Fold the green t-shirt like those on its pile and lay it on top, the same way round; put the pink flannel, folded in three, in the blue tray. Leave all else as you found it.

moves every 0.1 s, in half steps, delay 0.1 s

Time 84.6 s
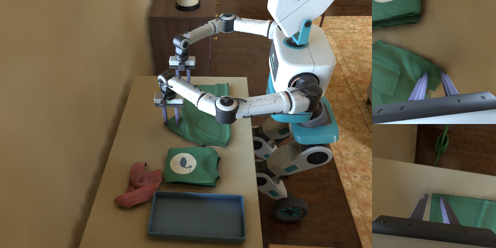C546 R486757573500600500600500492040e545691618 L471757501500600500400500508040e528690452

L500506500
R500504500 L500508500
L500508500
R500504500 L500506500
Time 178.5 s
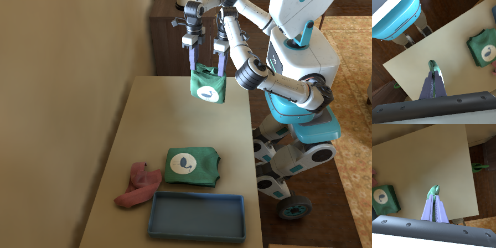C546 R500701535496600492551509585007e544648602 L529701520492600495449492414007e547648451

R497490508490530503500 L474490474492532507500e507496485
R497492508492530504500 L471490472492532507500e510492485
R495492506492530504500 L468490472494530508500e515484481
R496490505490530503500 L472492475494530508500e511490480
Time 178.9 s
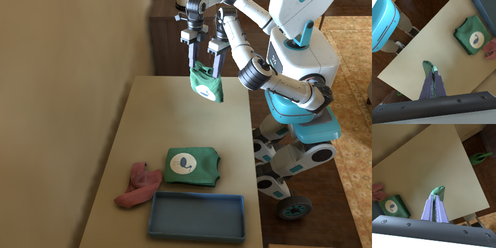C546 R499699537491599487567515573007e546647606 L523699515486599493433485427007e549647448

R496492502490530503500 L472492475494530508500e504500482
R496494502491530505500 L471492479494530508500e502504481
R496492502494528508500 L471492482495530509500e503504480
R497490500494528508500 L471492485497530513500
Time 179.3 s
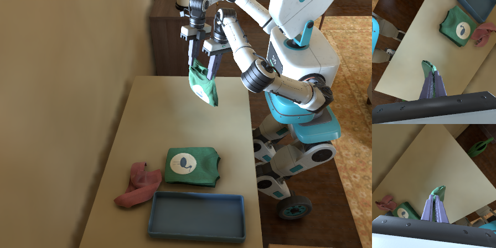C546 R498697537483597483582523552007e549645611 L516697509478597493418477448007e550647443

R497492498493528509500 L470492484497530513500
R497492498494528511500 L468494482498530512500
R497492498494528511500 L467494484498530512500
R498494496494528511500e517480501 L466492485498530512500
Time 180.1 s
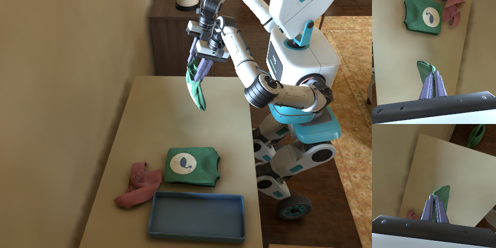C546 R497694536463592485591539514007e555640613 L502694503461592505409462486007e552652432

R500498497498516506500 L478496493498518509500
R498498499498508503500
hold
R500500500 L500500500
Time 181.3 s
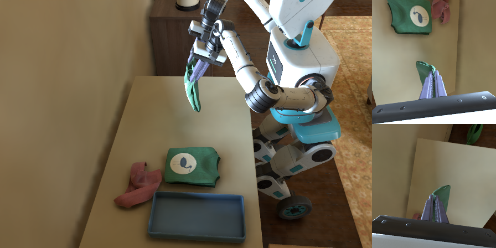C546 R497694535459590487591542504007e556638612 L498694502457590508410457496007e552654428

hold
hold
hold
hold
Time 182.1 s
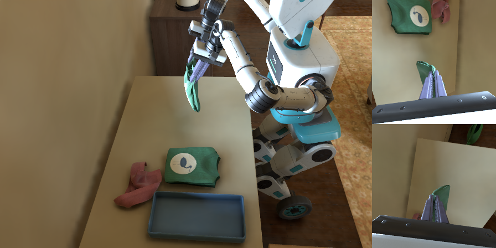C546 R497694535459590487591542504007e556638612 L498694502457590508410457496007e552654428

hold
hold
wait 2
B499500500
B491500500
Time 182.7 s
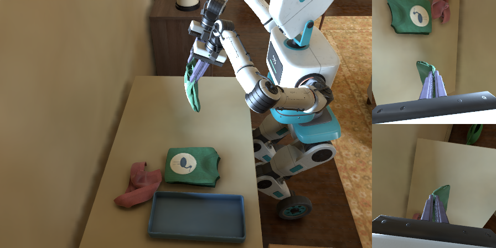C546 R497694535459590487591542504007e556638612 L498694502457590508410457496007e552654428

B477500500
B463500500
B452500500
B445500500
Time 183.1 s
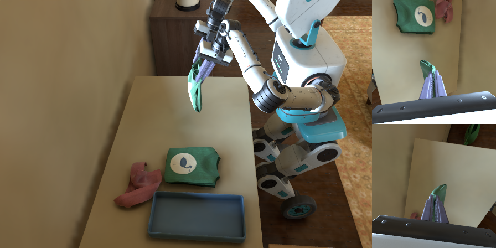C546 R508694535459590487591542504007e570638612 L510694502457590508410458496007e567654429

B442500500
B444500500
B451500500
B462500500
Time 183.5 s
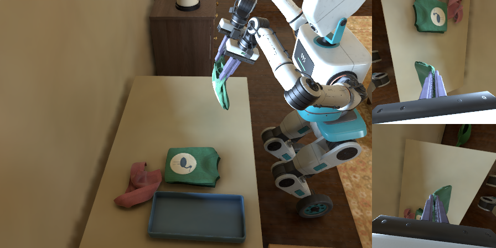C546 R530694537459590487591542504007e589638613 L532693503457590508410457496007e586654430

B475500500
B489500500
B499500504
B503500511
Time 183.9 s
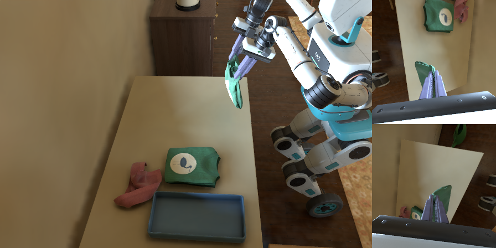C546 R543693537458590487590543504007e602638614 L545693504457590508410457496007e598654431

B502500519
B501500527
R501498498 B501500535
L501500498 B502500543
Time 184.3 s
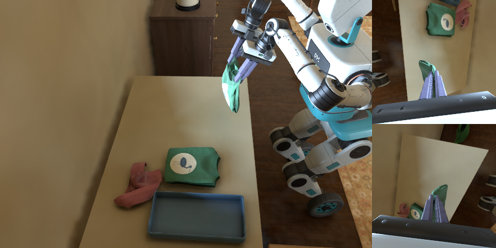C546 R541694529460590484590542510007e593638608 L545693495457590505410457490007e605654425

R500500497 B503500549
B503500556
B503500562
L501500498500498500500 B504501567
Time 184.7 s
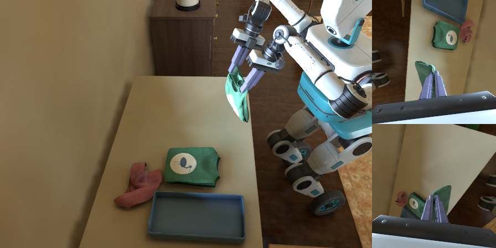C546 R541694508463590478587542524007e579638594 L550694476456590498413457476007e621654415

B504501571
L500500497 B504500574
B504500577
B505500580
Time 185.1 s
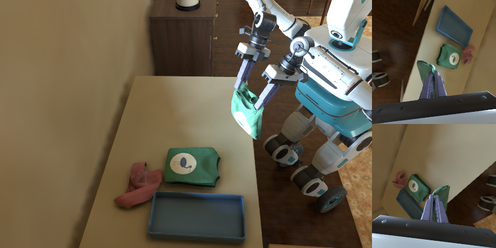C546 R545694484468590472581542541007e568638578 L560694454458590490419457459007e639654409

R501500498 B505500581
B504500582
B504501581
B505501580
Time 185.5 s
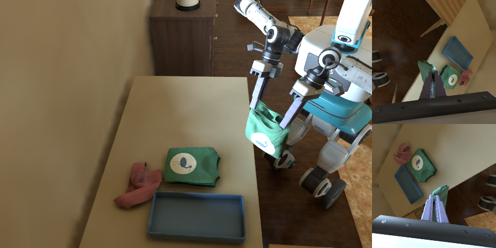C546 R557694454476590464569542559007e556638551 L579694429461590480432457441007e667654405

B505500577
B504500574
B504500571
B504500567
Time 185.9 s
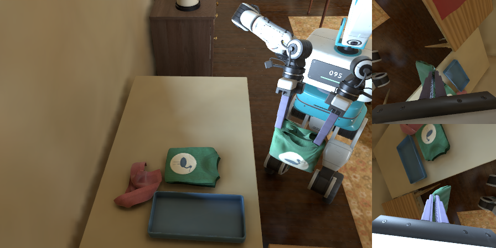C546 R575694429485590460553542574007e551638523 L602694410467590471448457426007e693654408

B503500561
B503501555
L499498502 B503501549
B502500542
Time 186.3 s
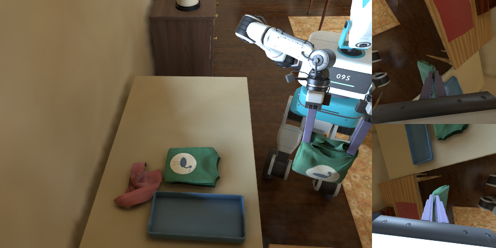C546 R596694412493590457536542583007e553638496 L627693399474590465464457417007e717654416

R497500500 B502500535
L499500502 B502500527
B501500519
R499500502 B500500511
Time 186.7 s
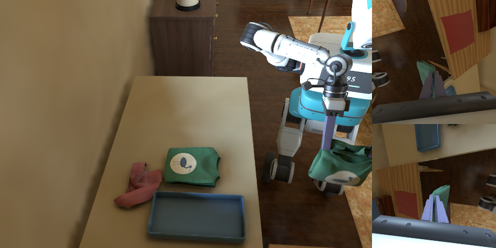C546 R606694405498590457527542586007e555638487 L638694395478590463473457414007e726654421

L498498503 B502500503
B512500500
B526500499
L499504494 B540500500
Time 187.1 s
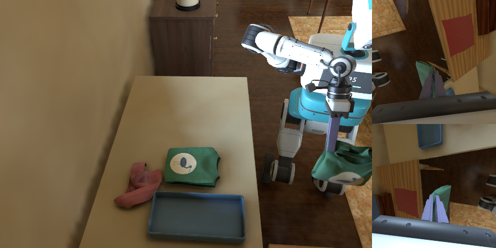C546 R607693402498590456526543586007e553638481 L638693393478590462474457414007e725654416

B551500500
B557500500
L500502497502500501500 B557500500
L500500500 B553500500
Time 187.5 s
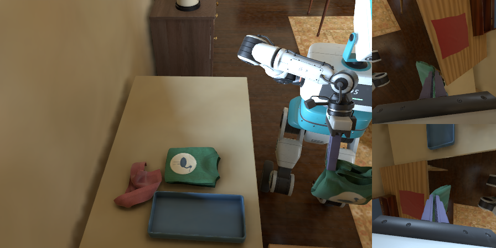C546 R601694383498590456527542587007e548638465 L633693374478590462474457413007e720654400

B545500500
R499498502 B533500500
B518500500
B505500498
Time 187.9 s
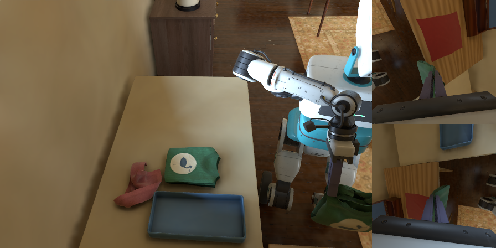C546 R595694363498590457527542587007e542638445 L627694354478590463474458413007e714654380

B499500493
B500500486
B504500479
R498502499 B506500471
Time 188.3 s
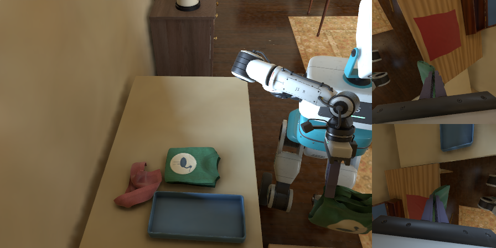C546 R592693364497590457528542586007e541638446 L624693353477590463472458414007e711654378

L498500499 B508499463
R499500502 B509499456
L497500500 B509500451
B510500445
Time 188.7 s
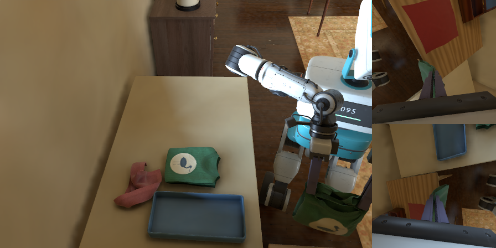C546 R579694367493590457538542582007e537638455 L609693354473590466463458417007e699654368

B511499439
R497500500500502500500 B512499434
B513499430
L499500502500502500500 B514499426
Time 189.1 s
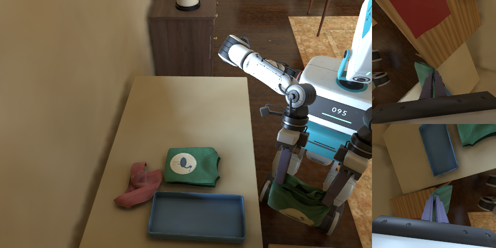C546 R558694378485590459552542574007e533638471 L585693358467590471448458426007e676654356

B514499423
B514499420
B514499419
B515499418
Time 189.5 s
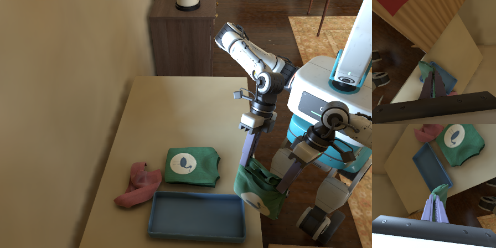C546 R534694396476590464568542559007e532638493 L556694371462590480432458440007e644654348

L500500500499500502500 B515499418
B515499418
B515499420
B514499422
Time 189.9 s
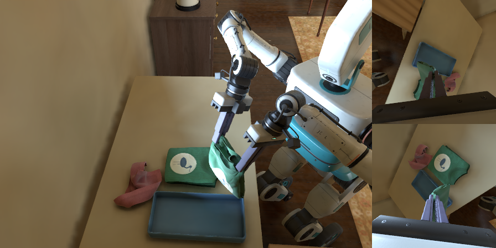C546 R515694421467590471581542540007e537638515 L530694391457590490419457459007e609654346

B513499424
B513499428
B513499432
L501500498 B512499437
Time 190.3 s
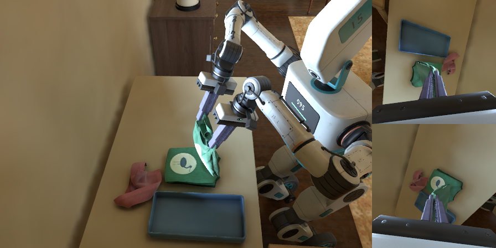C546 R503694448462590480588542520007e547638534 L511694416456590500412457479007e578654353

B510500442
B509500448
B508500454
B507500460
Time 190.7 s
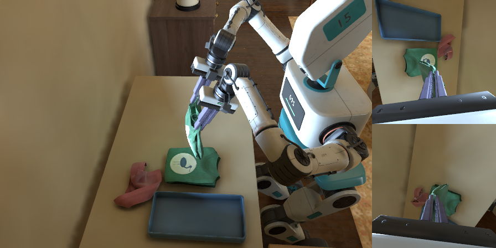C546 R498694472458590488591542503007e559638549 L500694439457590509410457497007e551654366

R501500498 B506500467
L500500497 B505500475
L500500497 B503500483
R500500497 L500500497 B502500490
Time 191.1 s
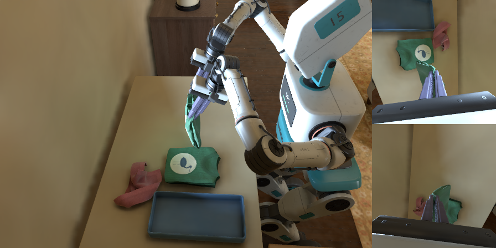C546 R498694483457590491590542495007e564638553 L496694449458590513410457505007e542654371

hold
hold
hold
hold
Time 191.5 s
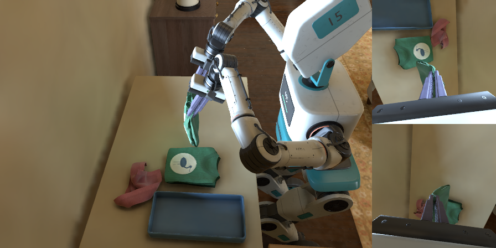C546 R497694485457590492590542493007e565638554 L495694451458590514410457506007e541655372

hold
hold
hold
hold
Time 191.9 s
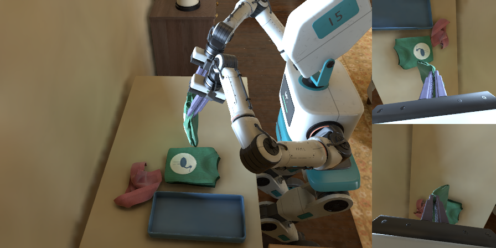C546 R497694485457590492590542493007e565638554 L495694451458590514410457506007e541655372

B497500500
B486500500
B472500500
B464500500
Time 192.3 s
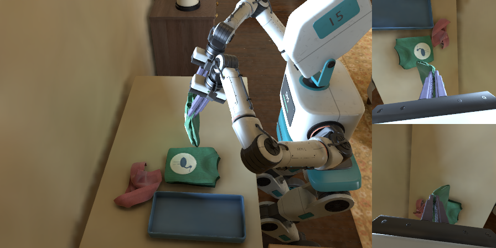C546 R499694485458590492591542493007e567638554 L497694451459590514410457506007e543655372

B467500500
B480500500
hold
hold
